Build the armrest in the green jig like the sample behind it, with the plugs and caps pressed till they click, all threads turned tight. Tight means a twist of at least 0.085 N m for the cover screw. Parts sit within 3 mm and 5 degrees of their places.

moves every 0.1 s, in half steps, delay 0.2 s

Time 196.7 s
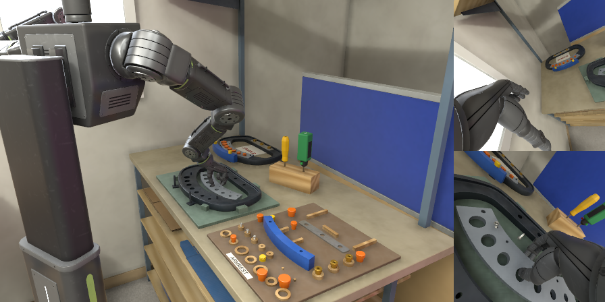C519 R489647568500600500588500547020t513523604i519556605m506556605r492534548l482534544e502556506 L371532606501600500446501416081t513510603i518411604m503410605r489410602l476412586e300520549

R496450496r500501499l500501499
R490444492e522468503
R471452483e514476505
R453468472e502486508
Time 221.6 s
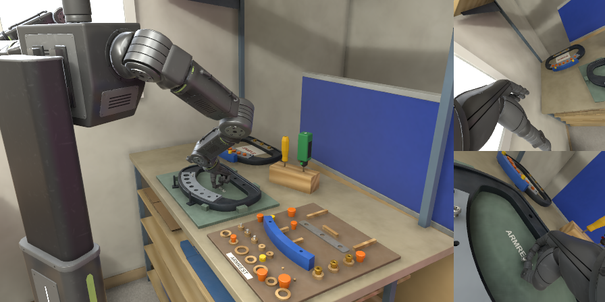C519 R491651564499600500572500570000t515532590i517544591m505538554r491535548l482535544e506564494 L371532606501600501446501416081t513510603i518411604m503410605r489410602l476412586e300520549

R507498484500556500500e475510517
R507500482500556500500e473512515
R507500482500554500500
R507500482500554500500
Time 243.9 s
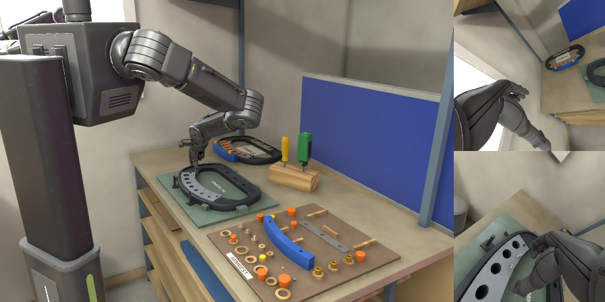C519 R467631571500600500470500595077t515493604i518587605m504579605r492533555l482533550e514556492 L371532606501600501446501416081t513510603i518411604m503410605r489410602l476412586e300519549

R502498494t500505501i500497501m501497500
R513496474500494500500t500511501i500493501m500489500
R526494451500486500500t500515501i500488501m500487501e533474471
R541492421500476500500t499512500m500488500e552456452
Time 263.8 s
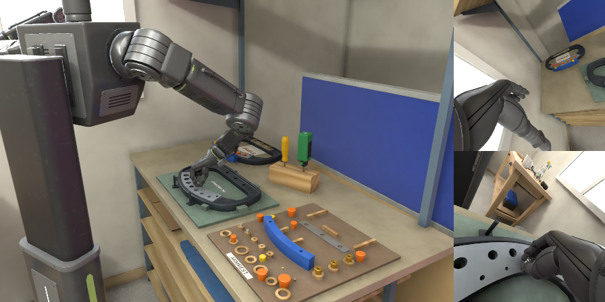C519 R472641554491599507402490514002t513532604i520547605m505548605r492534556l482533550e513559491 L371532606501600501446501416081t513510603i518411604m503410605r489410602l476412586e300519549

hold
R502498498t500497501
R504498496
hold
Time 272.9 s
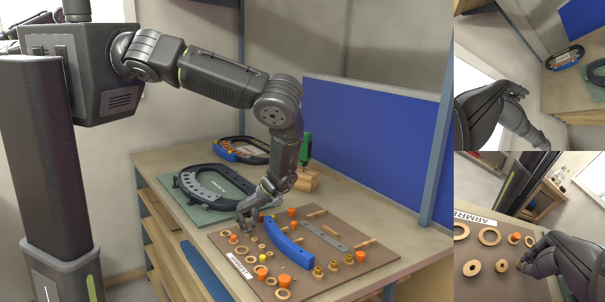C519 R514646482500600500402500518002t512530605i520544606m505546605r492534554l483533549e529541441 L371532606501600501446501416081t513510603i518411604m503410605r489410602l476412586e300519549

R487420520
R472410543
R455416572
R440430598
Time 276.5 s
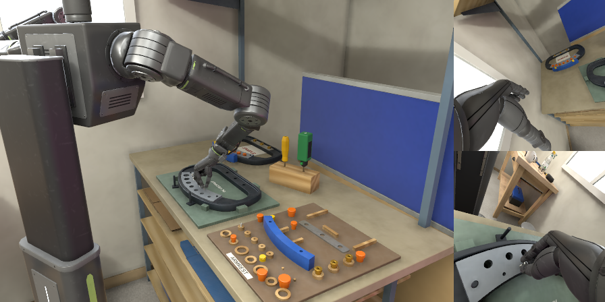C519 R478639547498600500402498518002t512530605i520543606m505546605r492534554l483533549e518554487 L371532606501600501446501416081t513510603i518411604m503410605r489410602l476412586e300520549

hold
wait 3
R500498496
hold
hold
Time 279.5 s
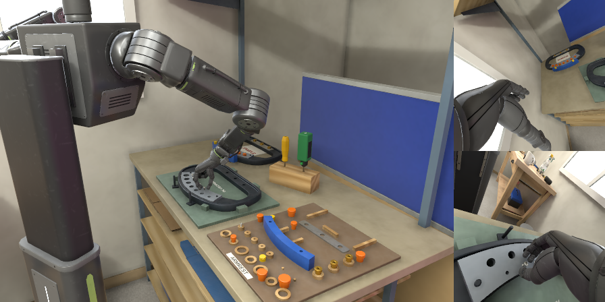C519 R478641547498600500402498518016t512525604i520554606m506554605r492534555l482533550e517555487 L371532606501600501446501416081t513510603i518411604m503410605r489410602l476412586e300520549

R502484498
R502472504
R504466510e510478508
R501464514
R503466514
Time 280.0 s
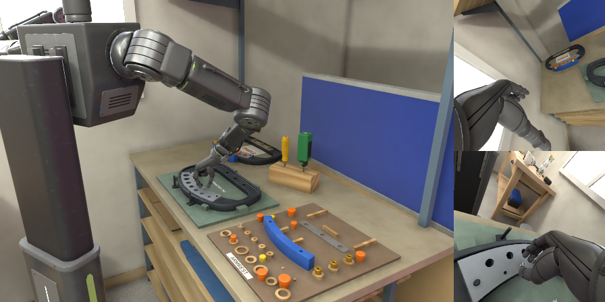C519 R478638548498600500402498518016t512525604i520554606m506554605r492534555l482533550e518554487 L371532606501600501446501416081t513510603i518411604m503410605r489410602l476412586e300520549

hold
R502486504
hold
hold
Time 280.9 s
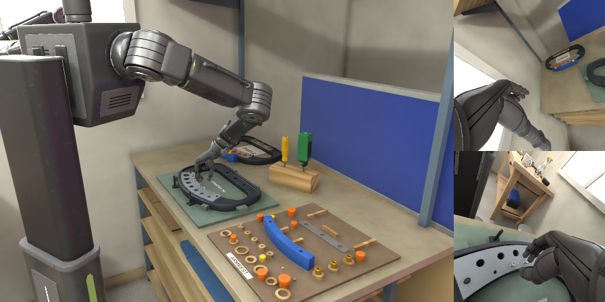C519 R479633549498600500402498518016t512525604i520554606m506554605r492534555l482533550e521550486 L371532606501600500446501416081t513510603i518411604m503410605r489410602l476412586e300520549

R569478376e548458390
R573482369e540458383
R575490365e529466379
R575496363e520464381
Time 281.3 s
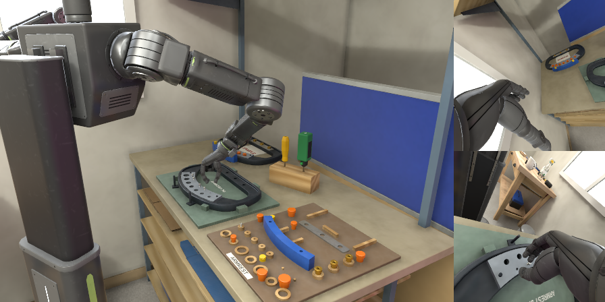C519 R489629531500600501402500518016t512525604i520554606m506554605r492534555l482533550e528544470 L371532606501600501446501416081t513510603i518411604m503410605r489410602l476412586e300520549

R575504363
R575512363
R571518371
R565526380498500500500
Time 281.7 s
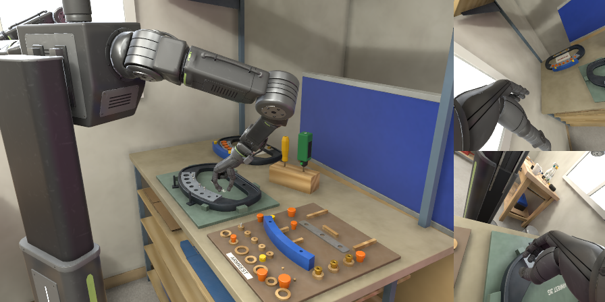C519 R501629510500600501402500518016t512525604i520554606m506554605r492534555l482533550e531539452 L371532606501600501446501416081t513510603i518411604m503410605r489410602l476412586e300519549

R547536410
R532542441
R517534469
hold
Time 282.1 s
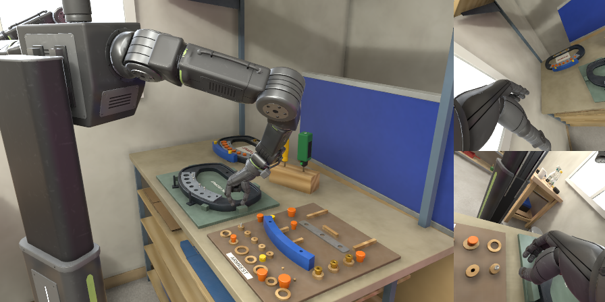C519 R509634495499600501402499518016t512525604i520554606m506554605r492534555l482533550e530538442 L371532605501600501446501416081t513510603i518411604m503410605r489410602l476412586e300519549

hold
hold
hold
R496516492
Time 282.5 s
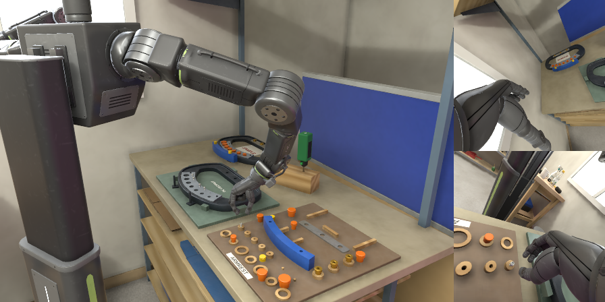C519 R511637493500600500402500518016t512525604i520554606m506554605r492534555l482533550e530539442 L371532606500600501446501416081t513510603i518411604m503410605r489410602l476412586e300519549

R495530486
R495540484
R495538484
R496534488
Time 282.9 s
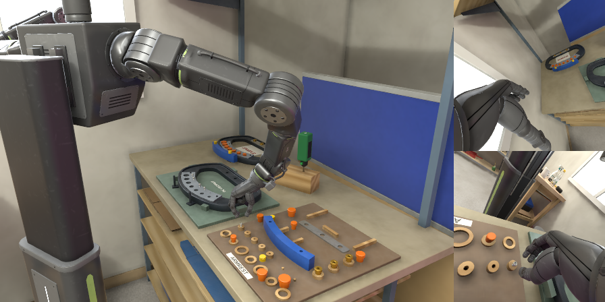C519 R510640492500600500402500518016t512525604i520554606m506554605r492534555l482533550e529541443 L371532606501600501446501416081t513510603i518411604m503410605r489410602l476412586e300519549

R498530492
R498520496
hold
hold
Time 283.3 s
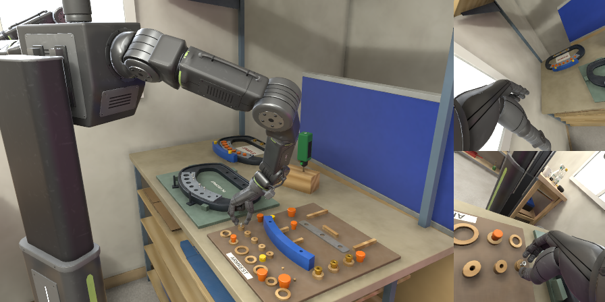C519 R510645491500600500402500518016t512525604i520554606m506554605r492534555l482533550e528544444 L371532606501600501446501416081t513510603i518411604m503410605r489410602l476412586e300519549

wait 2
Rt500504500i500494500m500495500
hold
Ri500494500m500495500
Rt500504501i500494500m500494500
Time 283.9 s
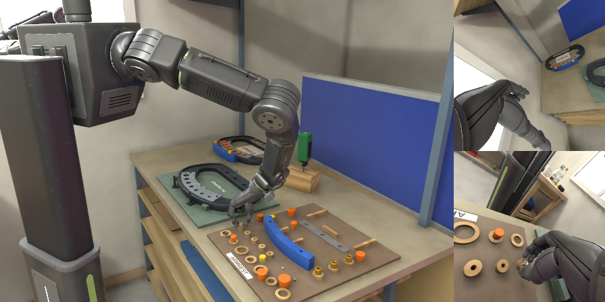C519 R510646490500600500402500518011t513527604i520550606m506550606r492534555l482533550e528544444 L371532606501600501446501416081t513510603i518411604m503410605r489410602l476412586e300519549

Ri500494500m500494500
Rt500504500i500494499m500494499
Rt500503499i499497499m500499499
hold
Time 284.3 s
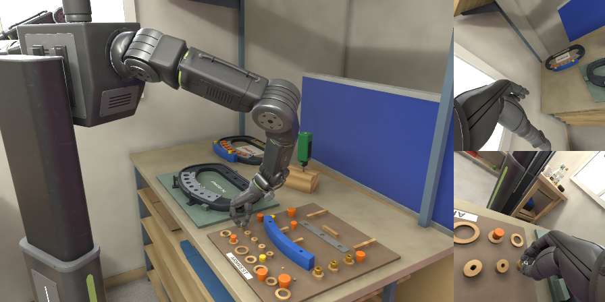C519 R510646491500600500402500518003t513529605i521545606m506545606r492534555l482533550e528544444 L371532606501600501446501416081t513510603i518411604m503410605r489410602l476412586e300519549

Rr500500499l500500499
hold
hold
R500476498e506480496
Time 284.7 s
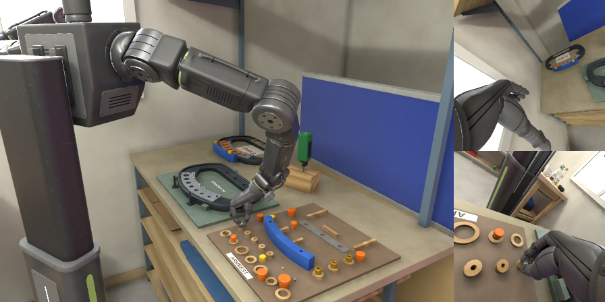C519 R510646490500600500402500518003t512530605i520544606m506546605r492534555l482533549e528544444 L371532606500600501446501416081t513510603i518411604m503410605r489410602l476412586e300519549

R498450502
R491424514
R481410533
R466416561
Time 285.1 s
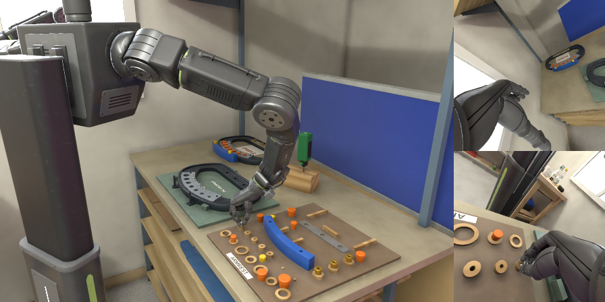C519 R509640491500600500402500518003t512530605i520545606m506546605r492534554l482533549e529540442 L371532606500600501446501416081t513510603i518411604m503410605r489410602l476412586e300519549

R451428588
R440450608500500500500
R435466620e507516586
R431482626e502522602
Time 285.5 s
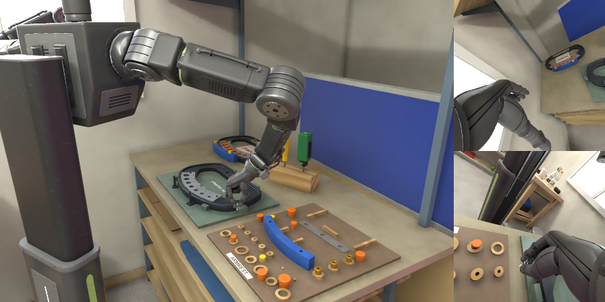C519 R505630500500600500402500518003t512530605i520545606m506546605r492534554l482533549e531537445 L371532605500600501446501416081t513510603i518411604m503410605r489410602l476412586e300519549

R429492625e496524614
R429504625500500494500e485530624
R429514623499500486500e477526629
R432524618497500476500
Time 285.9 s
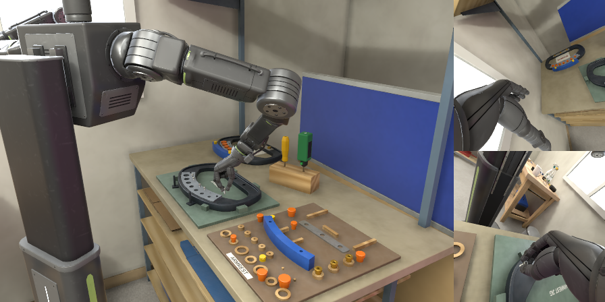C519 R493627522501600499402501518003t512530605i520545606m506546605r492534554l482533549e531541462 L371532606500600501446501416081t513510603i518411604m503410605r489410602l476412586e300519549

R438534604495500470500
R453542576497500470500
R470546547497500474500
R485534521501500482500
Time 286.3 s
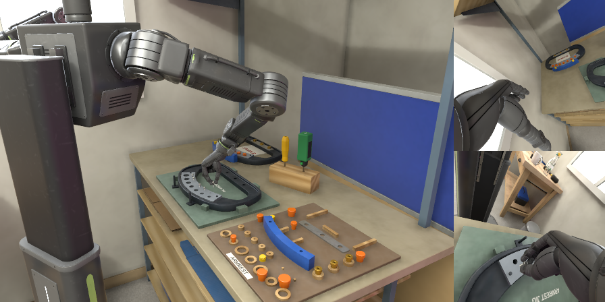C519 R485631537512599497402512518003t512530605i520545606m506546605r492534554l482533549e525545482 L371532606500600501446501416081t513510603i518411604m503410605r489410602l476412586e300519549

R494520506500500490500
hold
hold
hold
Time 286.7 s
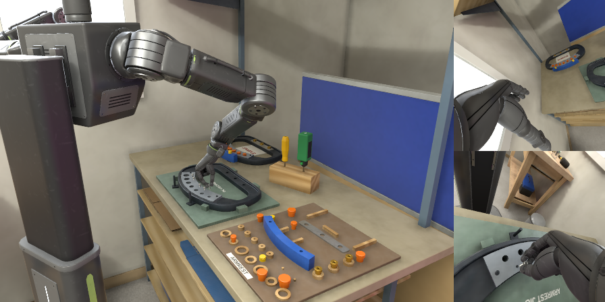C519 R482636542521598496404522517003t512530605i520545606m506546605r492534554l482533549e522546487 L371532606501600501446501416081t513510603i518411604m503410605r489410602l476412586e300519549

hold
R500506496496500500500
R502512496494502500500
R502516496
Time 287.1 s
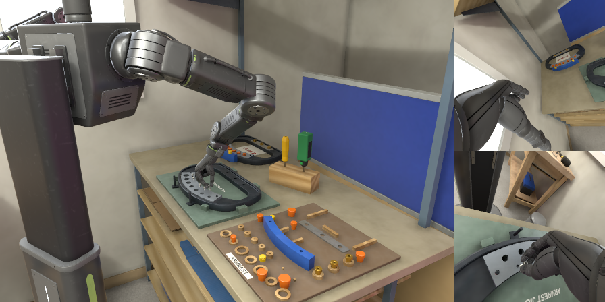C519 R482636542522598496404522517003t512530605i520545606m506546605r492534554l482533549e522546487 L371532606501600501446501416081t513510603i518411604m503410605r489410602l476412586e300519549

R500512496
R500508496498500502500
R498506498500500506500
R504504496503500516500
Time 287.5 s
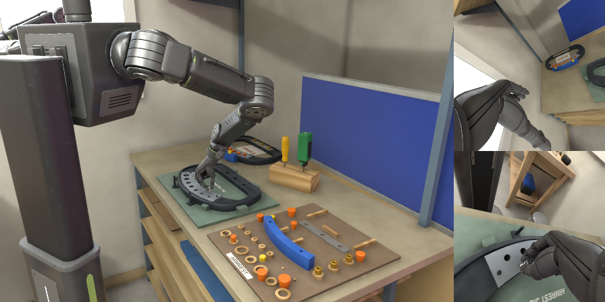C519 R482639541522597493404523518003t512530605i520545606m506546605r492534554l482533549e521548488 L371532606501600501446501416081t513510603i518411604m503410605r489410602l476412586e300519549

R508502496505500528500
R514500495507500532500
R514500495507500532500
R510500496507500524500
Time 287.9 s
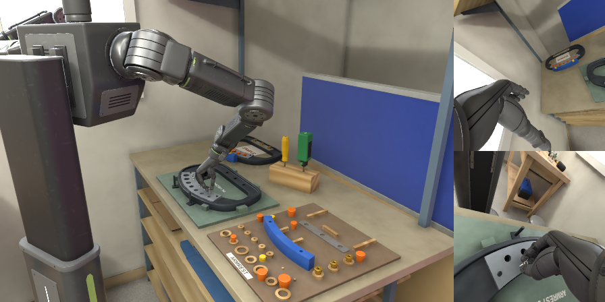C519 R483639541511599494402511518003t512530605i520545606m506546605r492534554l482533549e521551485 L371532606501600500446501416081t513510603i518411604m503410605r489410602l476412586e300519549

hold
R502500498
hold
hold
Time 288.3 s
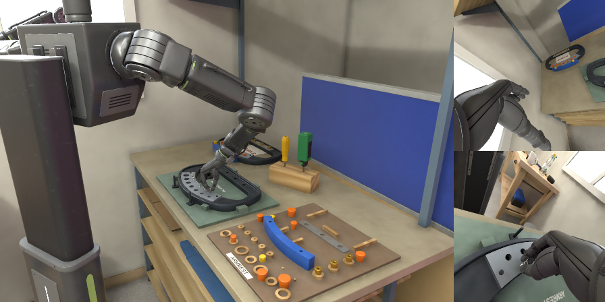C519 R483639541500600497402501518003t512530605i520545606m506546605r492534554l482533549e521553482 L371532606501600501446501416081t513510603i518411604m503410605r489410602l476412586e300519549

hold
R500506496
R500510496498500500500
R500512496
hold
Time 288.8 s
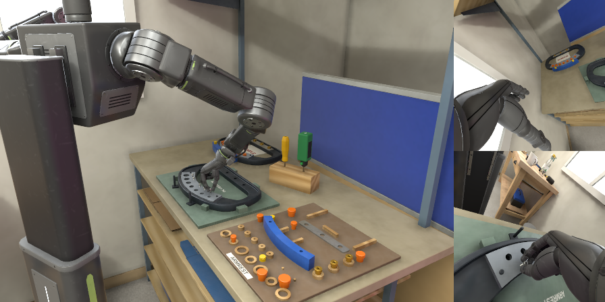C519 R484640541500600497402501518003t512530605i520545606m506546605r492534554l482533549e520554482 L371532606501600501446501416081t513510603i518411604m503410605r489410602l476412586e300519549

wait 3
Rt500502500i500499500
Rt501500500i500501500m500499500
Rt500499500m500501500
Rt500498500i500502500m500502500
Rt500497500i500503500m500503500
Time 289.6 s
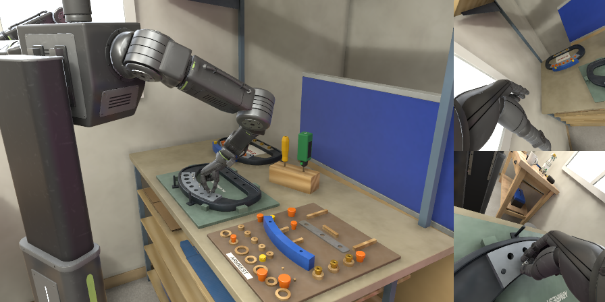C519 R483641541500600496402501518004t512529605i520545606m506546605r492534554l482533549e520555482 L371532606501600501446501416081t513510603i518411604m503410605r489410602l476412586e300519549

Rt500497500i500504500m500504500
Rt500496500i500508500m500506500l500500501
Rt500498500r500500501
hold
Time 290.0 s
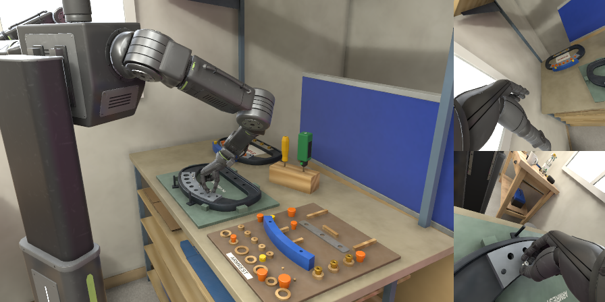C519 R483641541500600496402501518010t512526605i520548606m506549605r492534554l482533549e520555482 L371532606501600501446501416081t513510603i518411604m503410605r489410602l476412586e300519549

hold
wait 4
R500494498
R500486498e506488504
R502478502
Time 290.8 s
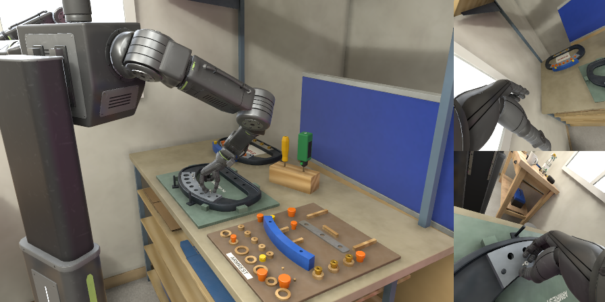C519 R483641541500600496402501518017t512524605i520554606m506553605r492534555l482533550e520555482 L371532606501600501446501416081t513510603i518411604m503410605r489410602l476412586e300519549

R502470508
R504466512
R503464514
R504470512
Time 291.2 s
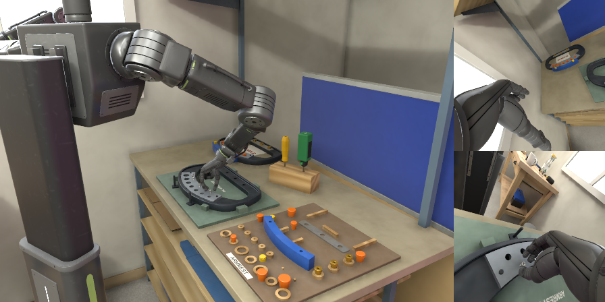C519 R484637542500600496402501518017t512524605i520554606m506553605r492534555l482533550e521552483 L371532606501600501446501416081t513510603i518411604m503410605r489410602l476412586e300519549

hold
hold
hold
hold
